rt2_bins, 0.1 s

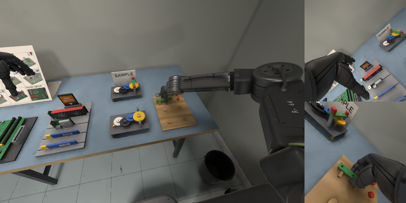R 597 -185 25, 0 0 -100, 100 0 0, 14, tips 13 24 104, 20 51 106, 5 51 106, -8 34 55, -18 32 50. L 500 305 302, 0 0 -100, -100 0 0, 81, tips 13 10 103, 18 -89 104, 3 -90 105, -11 -90 102, -24 -88 86. Base. Head -12 47. Camera 132 -16 532, 66 -14 -73, -21 -98 0

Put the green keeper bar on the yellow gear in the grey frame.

0 128 128 128 128 128 128 255 128 132 127 128 129 127 128 129 127 128 128 128 128 128 128 128 128 128 128 128 128 0 128 128 128 128 128 128 128 128 128 128 128 128 128 128 128 128 128 128 128 128
